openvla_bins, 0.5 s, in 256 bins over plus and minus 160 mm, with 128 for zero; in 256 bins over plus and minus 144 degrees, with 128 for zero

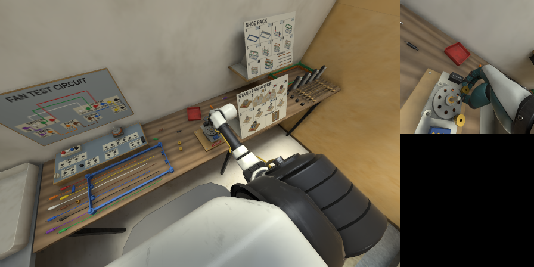R 83 -65 852, 0 57 82, -33 -78 54, 15, tips 14 32 123, 24 62 125, 6 62 125, -10 42 58, -22 41 53. Base. Head -29 55. Camera 1553, 0 -57 -82

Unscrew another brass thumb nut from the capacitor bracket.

128 128 128 128 144 150 56 129 122 129 128 131 128 128 133 129 128 127 128 128 128 128 128 128 128 128 128
